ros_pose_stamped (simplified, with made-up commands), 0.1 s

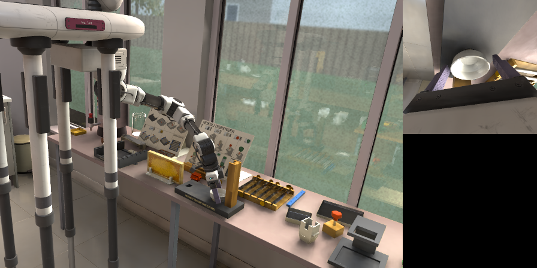R 463 -441 51, 17 -29 -94, 86 51 0, 99. Base. Camera -623 -1099 733, 77 55 -31, 60 -79 8
pose: {position: {x: 0.4635, y: -0.4409, z: 0.0506}, orientation: {x: 0.488, y: 0.856, z: -0.084, w: 0.150}}
gripper: {position: 0.0994}
base: {forward: 0.0000, left: 0.0000, turn_left: 0.000}

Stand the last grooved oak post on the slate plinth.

pose: {position: {x: 0.4635, y: -0.4399, z: 0.0516}, orientation: {x: 0.489, y: 0.856, z: -0.084, w: 0.150}}
